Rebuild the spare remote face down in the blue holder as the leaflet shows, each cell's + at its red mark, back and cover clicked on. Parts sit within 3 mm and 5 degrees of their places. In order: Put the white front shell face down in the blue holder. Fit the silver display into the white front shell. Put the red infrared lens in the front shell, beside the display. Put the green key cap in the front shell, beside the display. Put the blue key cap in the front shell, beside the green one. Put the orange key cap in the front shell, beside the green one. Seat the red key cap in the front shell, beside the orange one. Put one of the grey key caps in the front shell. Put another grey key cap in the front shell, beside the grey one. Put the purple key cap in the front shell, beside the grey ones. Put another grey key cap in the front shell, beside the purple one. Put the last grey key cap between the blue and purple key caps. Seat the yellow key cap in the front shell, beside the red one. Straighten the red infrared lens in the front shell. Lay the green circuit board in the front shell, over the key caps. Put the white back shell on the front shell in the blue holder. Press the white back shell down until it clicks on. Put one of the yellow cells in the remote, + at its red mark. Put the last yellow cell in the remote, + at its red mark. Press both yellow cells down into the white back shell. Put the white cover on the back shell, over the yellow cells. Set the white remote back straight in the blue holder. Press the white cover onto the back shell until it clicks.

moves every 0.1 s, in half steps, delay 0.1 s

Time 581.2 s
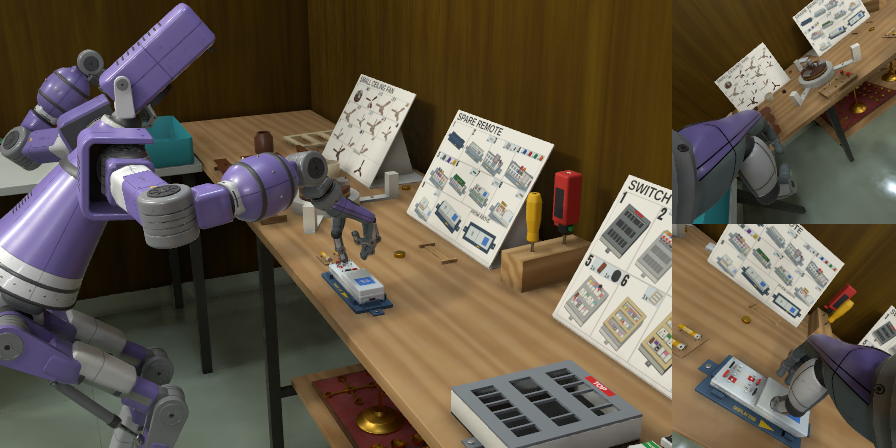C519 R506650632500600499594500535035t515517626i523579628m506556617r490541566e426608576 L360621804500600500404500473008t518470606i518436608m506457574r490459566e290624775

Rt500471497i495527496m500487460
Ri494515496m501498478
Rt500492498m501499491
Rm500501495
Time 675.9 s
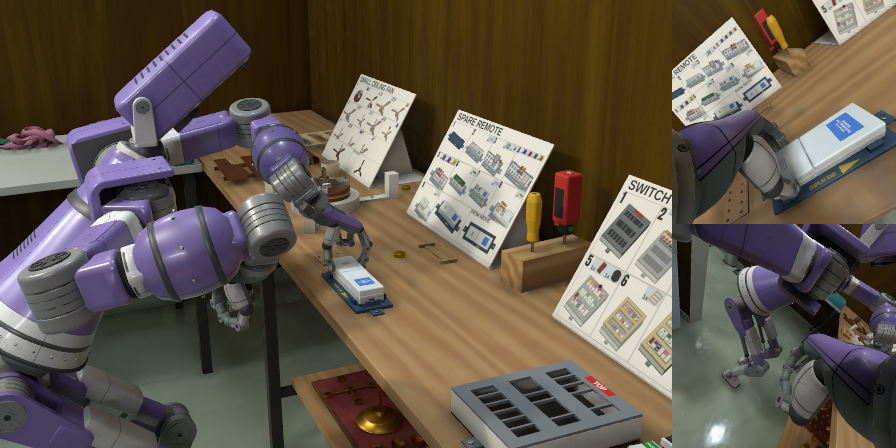C519 R457637526500600500449500586000t517539604i520553607m506545561r490544555e404607499 L502660644502600501406502466049t515485624i524422626m506421625r490460560e450596704

Rt501505498i501495498m500499505r500498504 L500498500
Rt502514492i503487492m500499504 L500496500r500499497
Rt504520487i504482486m500500501r500500501 L500494500
Rt503515490i503486490m500500497r500501498 L499492501
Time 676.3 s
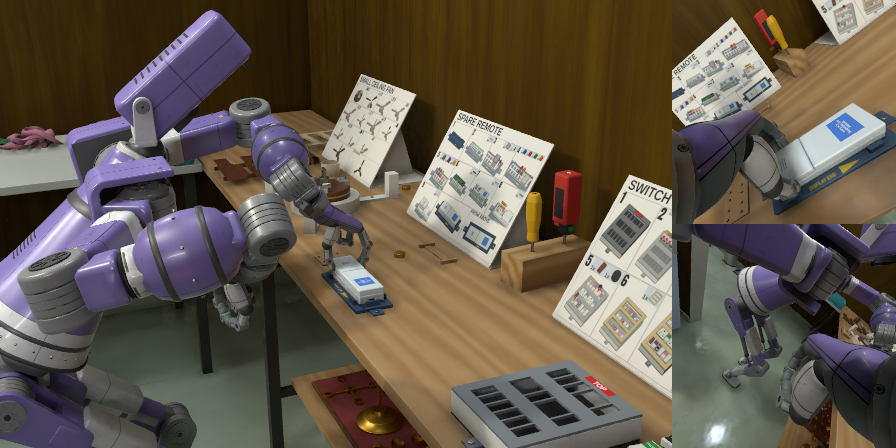C519 R457637526500600500449500586000t517541604i519551606m506544566r490542558e404607499 L502660644501600501406502466049t515485624i524422625m506421625r490459557e450596704

Rt502511493i503490493m500500497 Lr500499499
Rt502506496i502494496m500500497r500501498 L500496500
Rt501501499i501498499m500501497r500501498
Rt500497501i499503501r500501498
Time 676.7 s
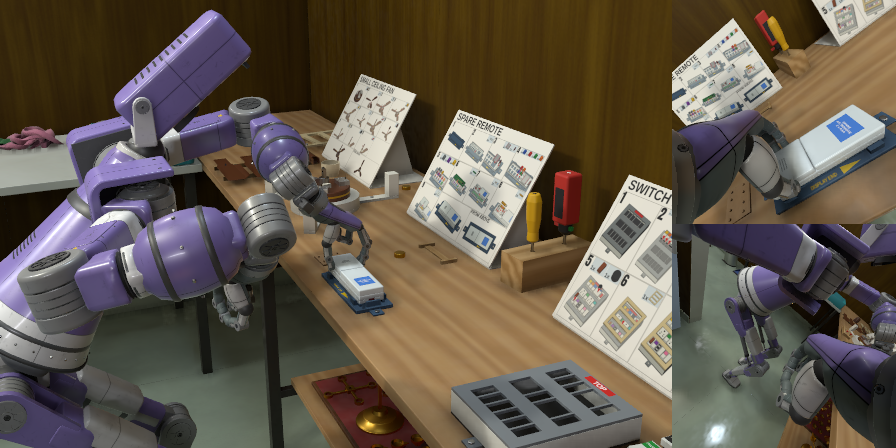C519 R457637526500600500449500586000t518541604i523551606m506544562r490543556e404607499 L502659644501600501406502466049t515485624i523422625m506422625r490458556e450595704

Rt499497501m500501501r501500500
Rm500500504r500499503 L500502500499500499500
Rt501505497i501495497m500499505r500498504 L500504500
Rt502514492i503487492 L500504500
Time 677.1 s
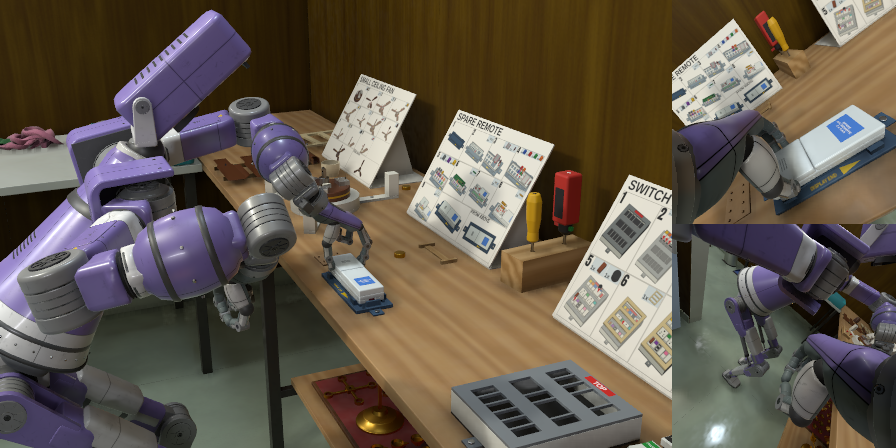C519 R457637526500600500449500586000t517539604i520553606m506545565r490542557e404607499 L502659644502600500406502466049t515485624i523422625m506422625r490458556e450596705

Rt503520487i504482487m500500501r500500501 L500504500e502496496
Rt503515490i503486490m500500497r500501498 L500504500
Rt502511493i503490493
Rt502506496i502494496m500500497r500501498
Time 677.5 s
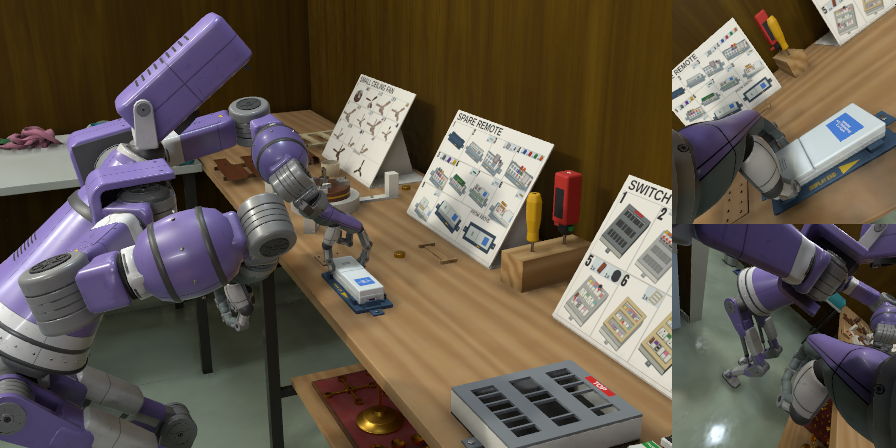C519 R457637526500600500449500586000t517541604i519551606m506544564r490543557e404608499 L502660644502600500406502466049t515485624i523422625m506422625r490458556e450595704

Rt501501499i501498499m500501497r500501498
Rt500497501i499502501r500501498 Lt501481497i499509499m500509498r500499500
Rt499497501i497503502m500500501r500500499 Lt500492499i500504499m500504499
Ri499502501m500499504r500499502 Lt500501500i500499500m500499500r500501500
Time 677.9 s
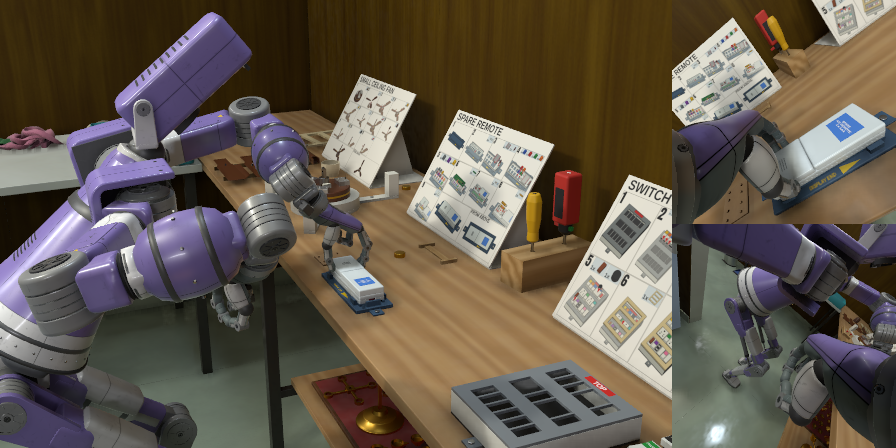C519 R457637526500600500449500586000t517539604i520553607m506545561r490544555e404608499 L502660644502600500406502466049t515486624i523421625m506421625r490457556e450595704

Rt501505497i501495497m500499505r500498504 Lt500501500r500501500
Rt502514492i502487491 Lt500501500i500498500m500498500
Rt503520487i503482486m500500501r500500501 Lt500502500i500498500m500498500
Rt503515490i503486490m500500497r500501498 Lt500504500i500496500m500496500
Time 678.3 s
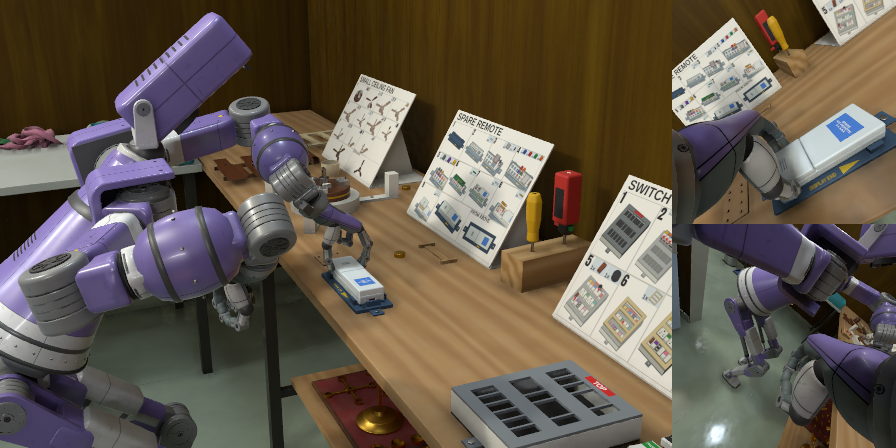C519 R457637526500600500449500586000t517541603i520551606m506544566r490542558e404608499 L502660644502600500406502466054t515488624i524419625m506419625r490458556e450595704

Rt502511493i502490493 Lt500505500i500496500m500496500r500501504
Rt502506496i502494496r500501498 Lt500503500r500501505
Rt501501499i501499499m500501497r500501498 Lr500501505
Rt500497501i499503501r500501498 Lr500501506
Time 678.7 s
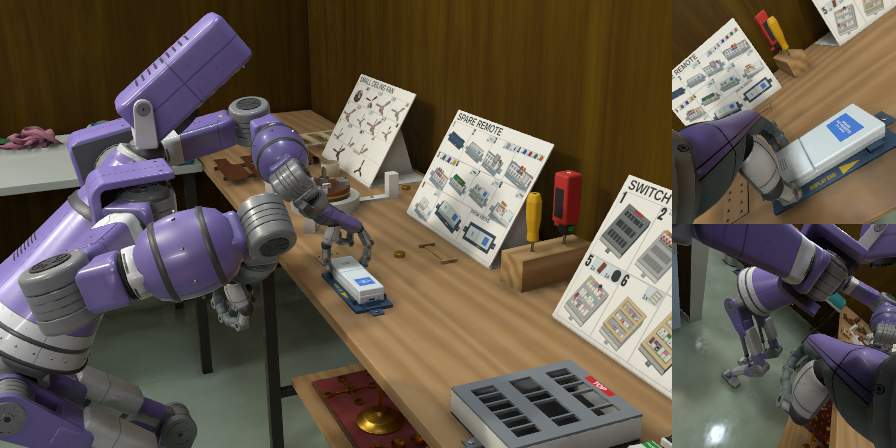C519 R457637526500600500449500586000t518541604i523550606m506544562r490543556e404608499 L502660644502600500406502466062t515492624i524415625m506415625r490459561e450595704

Ri497504502m500501500r500499500
Rm500499504r500499503 Lr500500504
Rt501504498i501495498m500499506r500498504
Rt502514492i502486491
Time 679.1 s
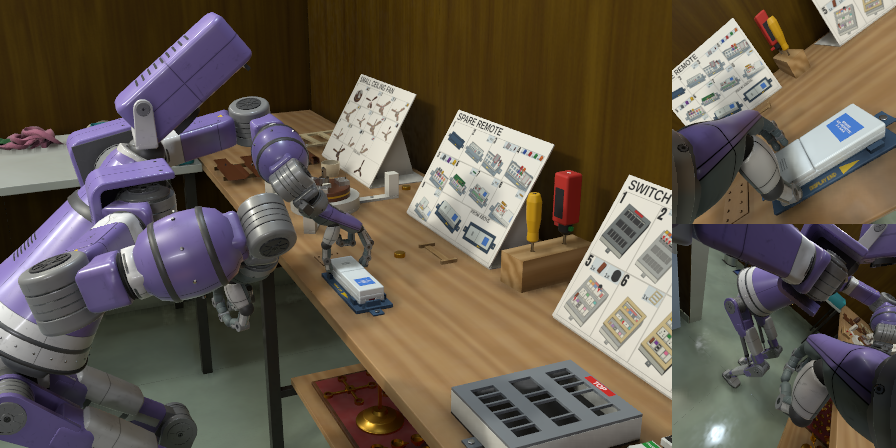C519 R457637526500600500449500586000t517539604i521553607m506544565r490542557e404608499 L502660644502600500406502466062t515492624i524415625m506415625r490460566e450595704

Rt503520487i503481486m500500501r500500501
Rt503516490i503486490m500500497r500501498 L500496500
Rt503511493i503490493 L500492500
Rt502506496i502494496m500500497r500501498 L498482504
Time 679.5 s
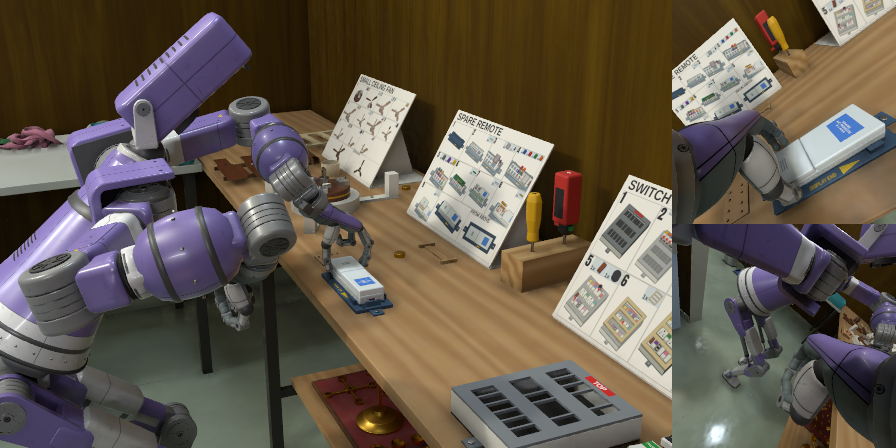C519 R457637526500600500449500586000t517541604i519551606m506544564r490543557e404608499 L502659644502600500406502466062t515492624i524415625m506415625r490460566e450595704

Rt501501499i501499499m500501497r500501498 L495474512
Rt500497501i499503501r500501498 L490462531
Rm500501500r500500499 L481454551
Ri499502501m500500503r500499502 L471448573e445470562
